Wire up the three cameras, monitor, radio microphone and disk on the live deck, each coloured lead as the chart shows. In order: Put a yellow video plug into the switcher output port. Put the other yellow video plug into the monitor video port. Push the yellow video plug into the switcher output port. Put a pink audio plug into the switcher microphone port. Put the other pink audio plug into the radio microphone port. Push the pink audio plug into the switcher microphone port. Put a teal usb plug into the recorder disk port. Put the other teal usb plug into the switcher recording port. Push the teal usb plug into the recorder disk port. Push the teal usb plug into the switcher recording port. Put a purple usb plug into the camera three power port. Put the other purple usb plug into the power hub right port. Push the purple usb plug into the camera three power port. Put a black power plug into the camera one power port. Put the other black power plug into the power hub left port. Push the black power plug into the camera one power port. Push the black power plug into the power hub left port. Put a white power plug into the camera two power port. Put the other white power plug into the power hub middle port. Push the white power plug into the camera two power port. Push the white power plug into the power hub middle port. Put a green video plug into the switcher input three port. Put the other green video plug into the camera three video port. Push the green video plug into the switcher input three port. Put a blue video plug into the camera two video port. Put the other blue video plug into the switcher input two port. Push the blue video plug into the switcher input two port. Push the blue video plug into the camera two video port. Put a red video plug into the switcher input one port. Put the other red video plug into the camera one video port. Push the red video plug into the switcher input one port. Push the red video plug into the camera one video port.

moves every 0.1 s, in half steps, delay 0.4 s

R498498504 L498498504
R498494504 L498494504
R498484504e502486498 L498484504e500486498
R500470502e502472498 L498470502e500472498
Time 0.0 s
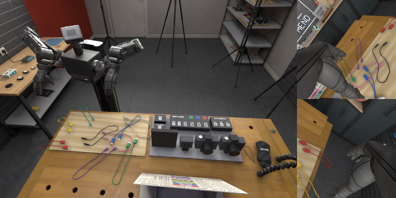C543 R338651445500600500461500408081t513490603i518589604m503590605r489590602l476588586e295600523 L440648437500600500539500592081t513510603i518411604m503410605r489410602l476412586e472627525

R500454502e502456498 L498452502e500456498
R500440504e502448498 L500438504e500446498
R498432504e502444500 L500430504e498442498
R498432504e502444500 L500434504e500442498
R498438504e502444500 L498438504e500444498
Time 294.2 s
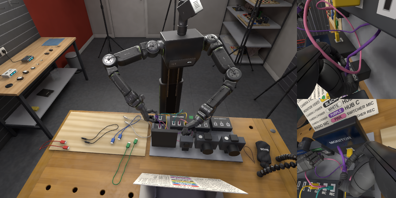C543 R508693417592538509489548413003t515526591i516546592m506537553r491536547l482535543e431639493 L553714393491564424599500487011t515477590i514444592m506463562r491466554l482467549e630657470

hold
hold
L500498504
Lt500497500i500503499
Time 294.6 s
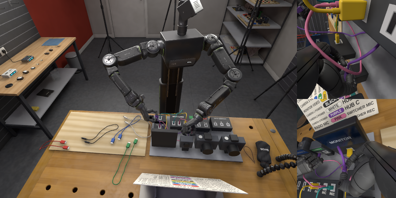C543 R508693417592538509489548413003t515526591i516546592m506537553r491536547l482535543e431639493 L554714395494567426600500492011t514477590i514444592m506463562r492466555l482467550e632660471

L502498506t500495500i501506500
hold
Li501505500
Li500505500
Lt500499500i500505500
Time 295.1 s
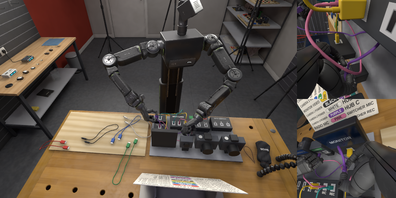C543 R508693417592538509489548413003t515526591i516546592m506537553r491536547l482535543e431639493 L554714395494567426600500491011t514477590i514444592m506463562r492466555l482467550e632659471

Lt500498500i501505500
Lt500497500i501505499
Lt500496500i500503499
Lt500499499
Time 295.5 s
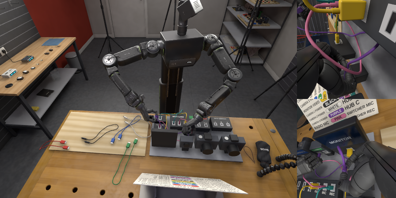C543 R508693417592538509489548413003t515526591i516546592m506537553r491536547l482535543e431639493 L554714395494567426600500491002t514472590i515452592m506463562r492466555l482467550e632659471

Lt501494497i501507496m500500499r500500498l500500499
Lt501490494i502511493m500500497l501500498
Lt502489494i503512492r500500498
Lm500500497r500500498l501499498
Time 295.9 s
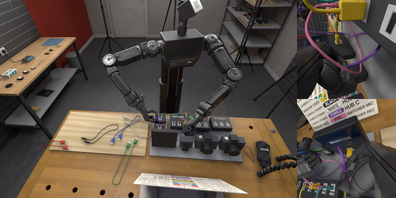C543 R508693417592538509489548413003t515526591i516546592m506537553r491536547l482535543e431639493 L554714395494567426600500491000t514470591i516455592m506463562r492466555l482467550e632659471

Lt501489494m500500497r500500498l501500498
Lr500500498l500500498
Lm500500497r500500498l500500498
hold
Lm500500498r500500498l500500498
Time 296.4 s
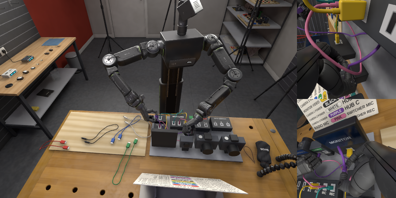C543 R508693417592538509489548413003t515526591i516546592m506537553r491536547l482535543e431639493 L554714395493567426600500491000t514470590i516456592m506463558r492466553l483467547e632659471

Lm500500498r500500498l500499498
hold
hold
Lm500499499r500499499l500499499
L502498502
hold
hold
Lr500499499
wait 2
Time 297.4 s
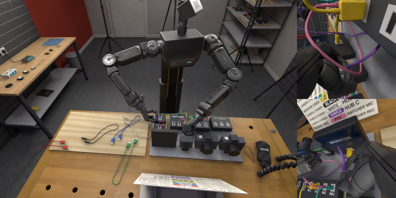C543 R508693417592538509489548413003t515526591i516546592m506537553r491536547l482535543e431639493 L554714395493567426600500491000t514470590i516456592m506462553r492465548l482465543e632659471

L502498500
hold
L500498496
L500496492
L500496490
L500496486
L500498484
L500498482
hold
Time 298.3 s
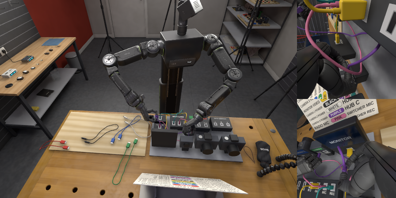C543 R508693418592538509489548413003t515526591i516546592m506537553r491536547l482535543e431639493 L554714395493567426600500491000t515470590i516456592m506462553r492464547l482465543e632659471

hold
hold
hold
L504502498i502510495
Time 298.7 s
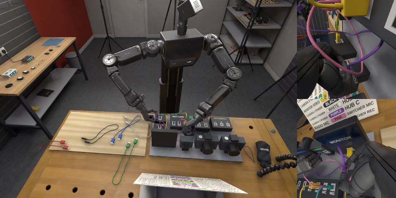C543 R508693418592538509489547413003t515526591i516546592m506537553r491536547l482535543e431639492 L553713394493567426600500491000t515471590i516456591m506462553r492464547l482465543e630657470

L506502506t500492497i501506497m500501502r500500501l500500501
L506502508t500499500i500497500m499500505r500501503l501501504
Lt499505501i499490501m499501508r500501505l501503505
Lt499506501i498489501l500502505
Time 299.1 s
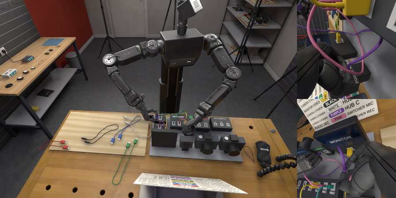C543 R508693418592538509489547413003t515526591i516546592m506537553r491536547l482535543e431639492 L553713394493567426600500491000t515471589i516456590m506462553r492464547l482465543e630657469

Lt499507501i498490501
Lt500503501i499493501m500500502r500500502l500500503
Lt500501500i500498500l500500501
Lt500499500i500502500r500500502l500500501
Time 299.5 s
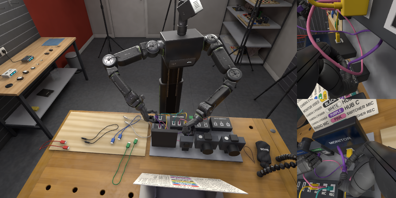C543 R508693417592538509489548413003t515526591i516546592m506537553r491536547l482535543e431639492 L554714394494567426600500491000t515470590i516453590m505463558r492465550l482467546e632658470

hold
hold
L500498506r500501501
hold
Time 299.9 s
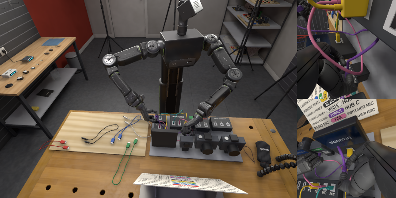C543 R508693417592538509489548413003t515526591i516546592m506537553r491536547l482535543e431639493 L554714394494567426600500491010t514476591i514443592m505463562r492465554l482468550e632658471

hold
L500500504
hold
hold
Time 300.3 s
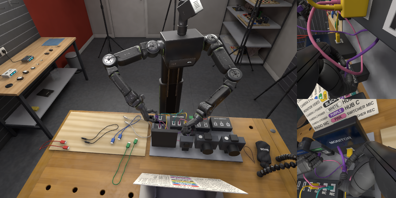C543 R508693417592538509489548413003t515526591i516546592m506537553r491536547l482535543e431639493 L554713395494567426600500491009t514475591i514445592m505463562r492466555l482468550e632659471

hold
Lt500498500i500503500
Lt500496500i501505500
Li501505500
Li501505500
Li500505500
Lt500499500i500505500
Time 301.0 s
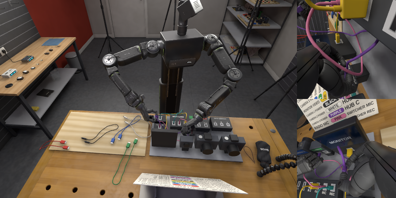C543 R508693417592538509489548413003t515526591i516546592m506537553r491536547l482535543e431639493 L553714395494567426600500491007t514474591i515446592m505463562r492466555l482468550e632659471

Lt500497500i500505500
Lt500496500i501505499
Lt500500499i500502499
Lt501495497i501506496m500500499r500500499l501499499
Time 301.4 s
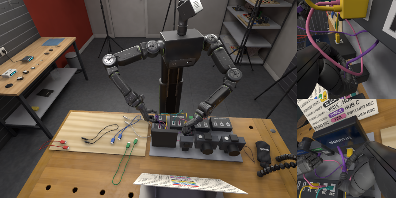C543 R508693417592538509489548413003t515526591i516546592m506537553r491536547l482535543e431639493 L553714395494567426600500491000t514471591i515453592m505463562r492466555l482468550e632659471

Lt501491495i502510494m500500497r500500497l501500498
Lt502488494i503512493l501500498
Lm500500497l501500498
Lm500500497r500500498l501500498
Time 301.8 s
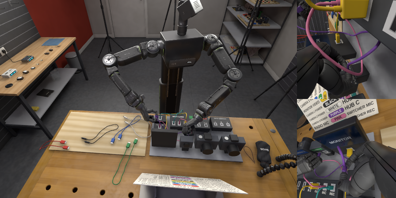C543 R508693417592538509489548413003t515526591i516546592m506537553r491536547l482535543e431639493 L553714395494567426600500491000t514470591i516455592m505464562r492466555l482467550e632659471

Lr500500498l500500498
Lm500500497r500500498l500500498
Li503512492r500500498l500500498
hold
Lm500500498r500500498l500499498
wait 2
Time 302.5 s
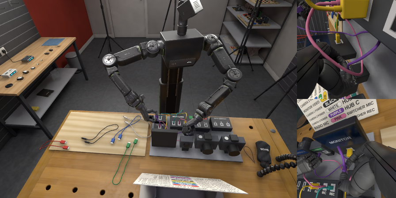C543 R508693417592538509489548413003t515526591i516546592m506537553r491536547l482535543e431639493 L553714395493567426600500491000t514470591i516456592m505463555r492467550l483467545e632659471

Rt501513494i503487492 Lm500499499r499499499l500499499
hold
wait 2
Lr500499499l500499500
hold
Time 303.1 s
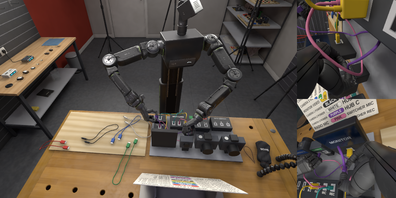C543 R508693417592538509489548413003t515526591i515546592m506537553r491536547l482535543e431639493 L553714395493567426600500491000t514470591i516456592m505463553r492466548l482466543e632659471

hold
L502498502
L502498500
L502498498
L504498496
L504496492
L504498490
L502496486
L504498484
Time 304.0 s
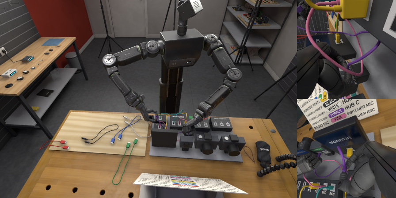C543 R508693418592538509489548413003t515526591i515546592m506537553r491536547l482535543e431639493 L553714395493567426600500491000t515470591i516456592m505462553r492465547l482465543e631658471

hold
hold
hold
hold
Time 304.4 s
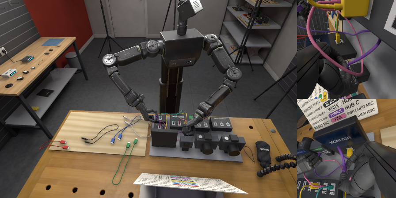C543 R508693418592538509489547413003t515526591i515546592m506537553r491536547l482535543e431639493 L553713394493567426600500491000t515470590i516456592m505462553r492465547l482465543e630657470

L506500496i502511494r500499500
L506500504t500492497i501507496m500500502r500500501l500500501
L506500506t500500499i500498499m500500505r500501503l501502503
Lt500505500i499491500m500501508r500502507l501502504
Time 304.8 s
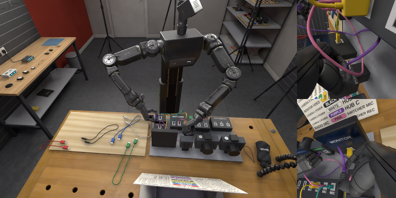C543 R508693418592538509489547413003t515526591i515546592m506537553r491536547l482535543e431639492 L553713394493567426600500491000t515470590i516455591m505462553r492465547l482465543e630657469

L504496506t500507501i499491500r500501504l501502506
Li499491501m500500504r500500502l500501504
Li499494501m500500502r500500502l500500503
Li500498500l500500501
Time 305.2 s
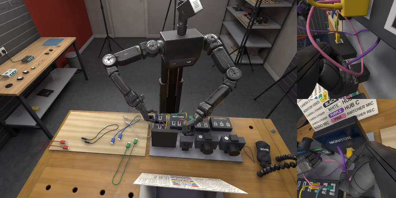C543 R508693417592538509489548413003t515526591i515546592m506537553r491536547l482535543e431639492 L553714394494567426600500491000t515469589i516453591m505463556r492465549l482466545e631658470

Li500501500m500500501
Li500502500r500500501
R518496504500502504500 L502486510t500499500r500500501
R546494506500502510500 L504464520
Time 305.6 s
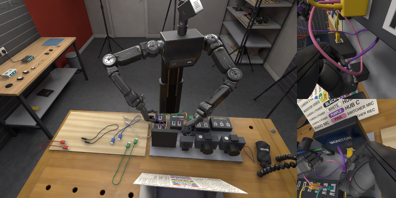C543 R508693417592538509489548413003t515526591i515546592m506537553r491536547l482535543e431639493 L554713394494567426600500491010t515476591i515444592m505463561r492466553l482467549e632658471

R582494509498500516500 L514440536
R616494509494498522500 L530418552498496500500
R642496505488498524500 L558418560496492504500
R656498503484496526500 L588432559494488508500
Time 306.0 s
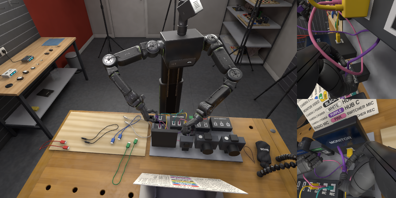C543 R509693417592538508488548413003t515526591i515546592m506537553r491536547l482535543e431639493 L554713395494567426600500491009t515476591i515445592m505463562r492466555l482467550e632658471

R662500501480496524500 L616454551494484512500
R664504501476492522500e599572401 L634472545494482514500
R664510501476492520500e611570405 L642480539496480514500
R664512501474490520500e625566409 L646484537496480512500
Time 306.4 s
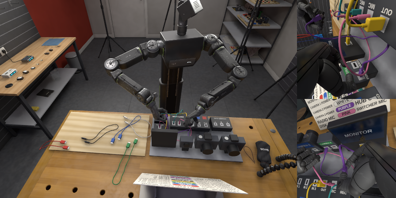C543 R529694419586551509484543411003t515526591i515546592m506537553r491536547l482535543e438645482 L560700403495566425600501494009t515475591i515445592m505463562r492466555l482467550e645658477

R662516503474490518500e635564419 L648484537498480510500
R662518505472488518500e643560431 L648484537498482508500
R662520507472490518500e650554441 L646482539498482504500
R662522511474492518500t501514493e656546453 L644480539498482500500
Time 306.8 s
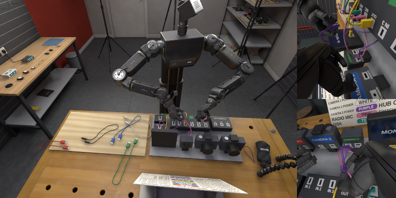C543 R554695419579561506484529406003t515526591i515546592m506537553r491536547l482535543e454656467 L582696410498563423600508504009t515475591i515445592m505463562r492466555l482467550e661658492

R660528513474494516500e660540465 L642484539496482496500
R656534513476494514500e660536479 L638486537492482492500
R632546513480496514500e640534495 L626492535486484488500
R598558511484496510500e608532507 L608498531482484484500
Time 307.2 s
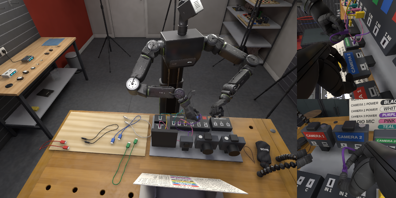C543 R580699419573569501488514402003t515526591i515546593m506537553r491536547l482535543e476665457 L605693416504562422598511514009t515475591i515445592m505463562r492466555l482467550e673652507

R558556506490498508500 L578500523484488484500
R526540504 L544500514
hold
hold
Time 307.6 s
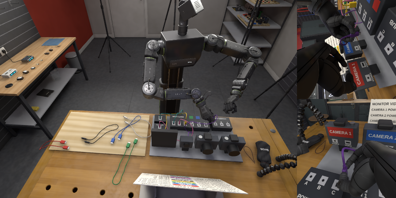C543 R600704421568573495490503401003t515526591i515546593m506537553r491536547l482535543e495669454 L624692420513558420597508522009t515475591i515445592m505463562r492466555l482467550e679646518

hold
hold
R498500502
hold
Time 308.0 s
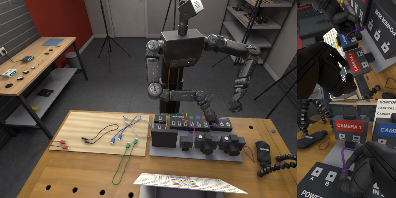C543 R606710421566574493491500400003t515526591i515546593m506537553r491536547l482535543e504672456 L632692422519553417597504525009t515475591i515445592m505463562r492466555l482467550e681646525

R496500502 L494498502
R492500502 L490498502
hold
hold
hold
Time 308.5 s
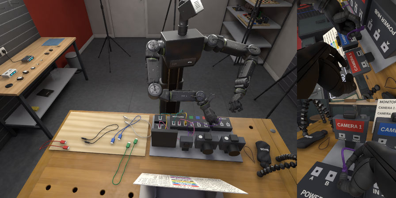C543 R606711421566575493491499400003t515526591i515546593m506537553r491536547l482535543e504672456 L632692422520553417597504525009t515475591i515445592m505463562r492466555l482467550e681646526

hold
R498504500498502498500 L498500502
R496508500496502498500
R496512500494504496500
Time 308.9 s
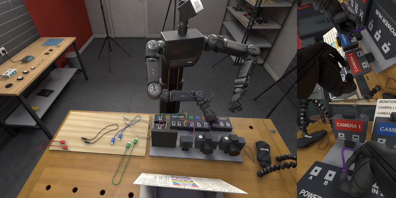C543 R605711421566575493491500400003t515526591i515546593m506537553r491536547l482535543e503672456 L631692422520553417597504525009t515475591i515445592m505463562r492466555l482467550e680646525

R496514500492504496500
R496514500
R498510500
R498510502
R498508502
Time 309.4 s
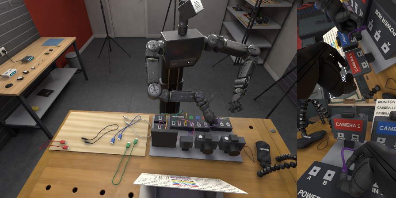C543 R605712421567574491489498401003t515526591i515546593m506537553r491536547l482535543e503673457 L631692422520553417597504525009t515475591i515445592m505463562r492466555l482467550e680646525

R498508502
R498510502
R500510502
R500512502
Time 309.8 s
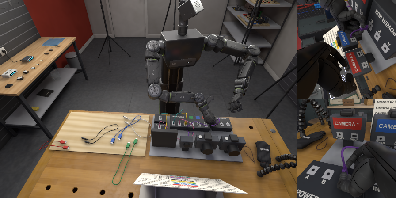C543 R605714420568573489488496401003t515526591i515546593m506537553r491536547l482535543e503675458 L631692422520553417597504525009t515475591i515445592m505463562r492466555l482467550e680646525

hold
hold
hold
R498506502502500506500t500516492i503485490
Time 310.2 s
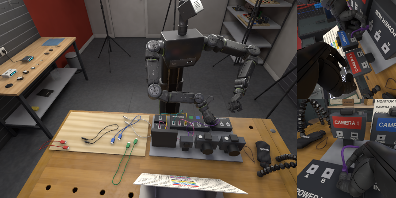C543 R605715421568573489488495401003t516526590i515546593m506537553r491536547l482535543e503676459 L631692422520553417597504525009t515475591i515445592m505463562r492466555l482467550e680646525

R498506504504500510500t500519490i504482487
R498510504504500510500t501520489
R498514502i504481486
R496518502
R496522502500500502500
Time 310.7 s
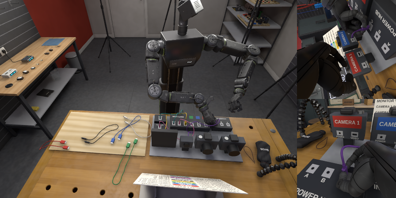C543 R605715421567573489488496401003t516526590i516546592m506537553r491536547l482535543e504676458 L631692422520553417597504525009t515475591i515445592m505463562r492466555l482467550e680646525

Re506502502
hold
hold
hold
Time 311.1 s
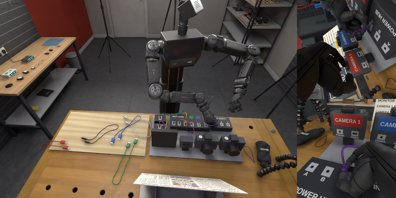C543 R605716421565576490489496401003t517526590i516546592m506537553r491536547l482535543e505675458 L631692423520553417597504525009t515475591i515445592m505463562r492466555l482467550e680646525

hold
R498504502t500511495i502490494
R498500502t500500499i500499500
Rt500499500i500501500
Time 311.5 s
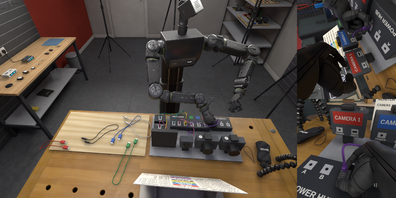C543 R605717421564576490489496401003t517526590i516546592m506537553r491536547l482535543e505675458 L631692422520553417597504525009t515475591i515445592m505463562r492466555l482467550e680646525

Rt500498500i500502500
R498498502t500497501i500502500
Rt500497500i500503500
Rt498494500i499509499m500499504r500499503l500500501
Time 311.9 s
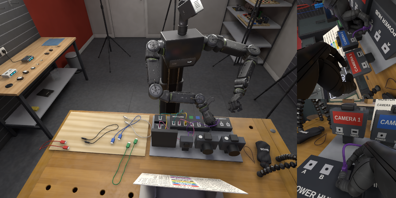C543 R605717421564576490489496401004t517526590i515547592m506537553r491536547l482535543e505675458 L631692422520553417597504525009t515475591i515445592m505463562r492466555l482467550e680646525

Rt498497500m500499506l500498505
Rt498500500m500499506r500498506l500499504
Rt498503500m500500505r500500503l500500502
Rt499502500m500500504r500500503l501500501
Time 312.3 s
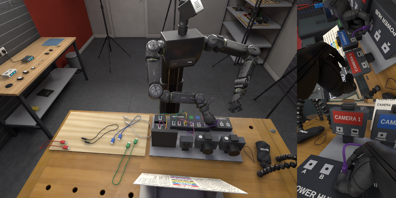C543 R605717421564576490489496401009t517522591i515550592m506537553r491536547l482535543e505675458 L631692422520553417597504525009t515475591i515445592m505463562r492466555l482467550e680646525

R490488504t498495500i499506500l501500501 L490498500502498504500t499507500i499494500
R474466506500498502500t499492500i499508500r500500502 L480494498506494508500t499511501i499490500
R450440506498486510500i499506500l500500501 L464490494514490516500t499510501
R424418503498466526500l500500501e420418453 L450486488520488522500t499505500
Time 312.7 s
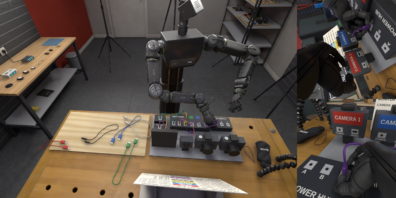C543 R605717421564576490489496401013t515521591i514557591m506536560r491535552l481534547e505675458 L631692422520553417597504525009t515475591i515445592m505463562r492466555l482467550e680646525

R410414497496446540500i500501500r500500501l500500501e408386445 L438482484526484528500
R406422495496430550500e414362445 L428482479530480534500
R410434493490420552500i500501500r500499501l500500501 L424480477534478538500
R416442493484414546500 L422478477534476540500
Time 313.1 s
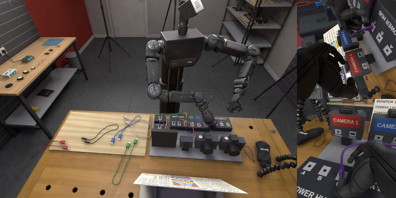C543 R601712421562578491492496400023t514514591i513564592m506536562r491535554l482534548e498671455 L629691422519557420596508529023t514485592i514436592m505463562r492466555l482467550e679648523

R418446493476410540500 L420478477536476540500
R418448493468410532500l501499500 L418478477536476540500
R418450495462410526500e434396507 L418478475536476540500
R418452495456412522500 L418480477536476542500
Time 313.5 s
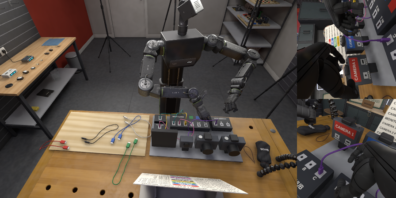C543 R586701421541591506529494404024t514514591i513565592m506536562r491534555l482534549e485651448 L618689418515572433589519541024t513486591i513435592m505463562r492466555l482467550e676652514

R420454495450416518500 L418480475536476542500
R420456495444418514500 L420480477536476542500e450518436
R418460497438422510500 L420480475536476540500
R416462497432426507500 L420480477536476540500
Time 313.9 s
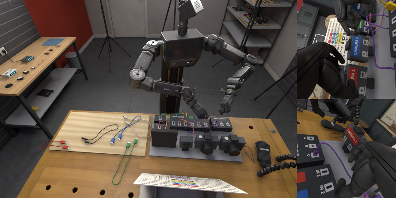C543 R575695420522597506567489426024t514514591i513565592m506536562r491534555l482533550e476639448 L607687415507585448579528555024t513486591i513435592m505463562r492466555l482467550e671656506

R414464497426432505500e428458551 L420482477536476540500
R412464495422438505500e422488559 L422480477536476540500
R410468495418444505500e415516569 L426482477534478540500
R408470495414452505500 L432484479530480536500
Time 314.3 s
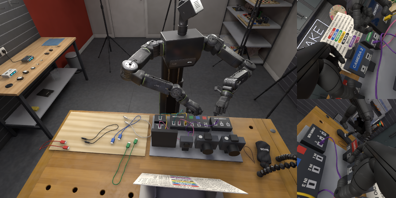C543 R560687418516597482594479474024t514514590i513565592m506536562r491534555l482533550e463624454 L592684411490594468562532572024t513486591i513435592m505463562r492466555l482467550e662660494

R414476495416462503500 L440488484526482532500
R424480495426472501500 L452488486522484526500
R442488498444482502500 L464492492516488520500
R464492498
